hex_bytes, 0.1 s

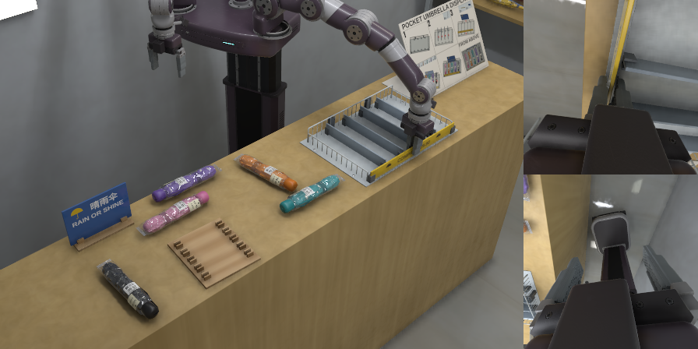R -310 1068 1846, 0 100 0, -88 0 47, 94. L 488 1294 1709, 1 100 1, -64 0 77, 14. Base. Camera 2277, 0 63 77, 100 1 0

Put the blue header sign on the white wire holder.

8017FB8008008008000007F57F975D800800800D97800800800
